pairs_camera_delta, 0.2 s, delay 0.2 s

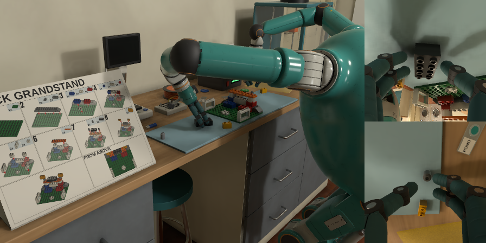R 335 -180 1596, 1 93 37, -72 -25 65, 20, tips 0 -19 146, 12 18 147, -12 18 147. L 71 -8 1271, 47 77 44, -26 -36 90, 44, tips 0 30 146, 12 -33 146, -12 -29 147. Base. Camera 494, 0 -93 -37

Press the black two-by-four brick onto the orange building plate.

R: position x=+0 y=+0 z=+0 grip=+1 thumb thumb_x=+0 thumb_y=+0 thumb_z=+0 index index_x=+0 index_y=+0 index_z=+0 middle middle_x=+0 middle_y=+0 middle_z=+1 | L: position x=+4 y=-4 z=+0 rotation rx=-4.5 ry=-5.4 rz=+17.4 grip=-1 thumb thumb_x=+0 thumb_y=+1 thumb_z=+0 index index_x=+0 index_y=+3 index_z=+0 middle middle_x=+0 middle_y=-1 middle_z=+0 | base forward=+0 left=+0 turn_left=+0.0
